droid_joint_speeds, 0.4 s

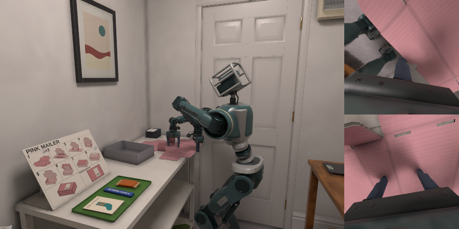R joints 84 18 -96 70 -93 81 -51, 544 -84 15, 0 0 -100, -97 -23 0, 80. L joints 111 -9 -123 103 -74 51 -32, 313 -77 13, 0 -1 -100, 74 -68 1, 0. Torso joints 330. Base. Camera -405 1407 574, 53 -83 -17, -84 -54 -1

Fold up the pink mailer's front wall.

[0.00, 0.00, 0.00, 0.00, 0.00, 0.00, 0.00, 0.27, 0.10, 0.11, 0.13, 0.01, 0.13, 0.15, -0.13, 1.00, 0.000, 0.000, 0.000, 0.000]
